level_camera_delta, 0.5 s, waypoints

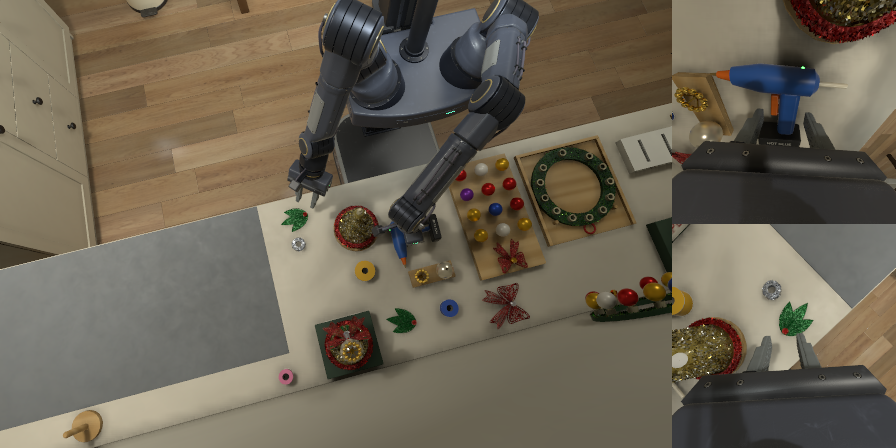R -89 1119 333, -18 91 -38, -91 0 42, 35. L 221 1164 258, 25 97 5, -20 0 98, 58. Base. Camera 2039, 0 97 23, 100 0 0

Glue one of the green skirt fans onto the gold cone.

R500500500 L504535500
